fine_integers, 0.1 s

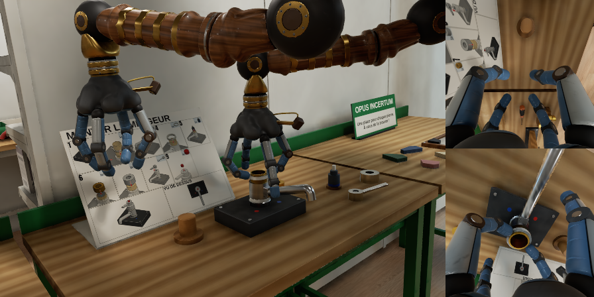R 493 56 112, 1 1 -100, 50 87 1, 45, tips 0 -33 162, 116 0 177, -1 32 163, -116 0 177. L 589 387 219, 0 0 -100, -77 -64 0, 65, tips 0 43 179, 43 0 178, 0 -42 179, -43 0 179. Base. Camera -145 758 427, 72 -66 -24, -69 -72 -7
49334,5577,11155,8058,30293,129,4534,0,-3271,16248,11555,-13,17732,-58,3223,16278,-11563,-11,17673,58913,38712,21885,28404,-13343,-40,6535,0,4260,17919,4289,41,17847,10,-4235,17885,-4306,20,17876,0,0,0

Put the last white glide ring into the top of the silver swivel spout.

49334,5590,10581,8064,30287,137,3043,0,-2871,16021,11532,-13,17744,-78,2619,15975,-11573,-11,17665,58916,38720,21881,28412,-13347,-49,6506,0,4260,17924,4301,40,17841,20,-4265,17893,-4322,-30,17888,-1,0,2
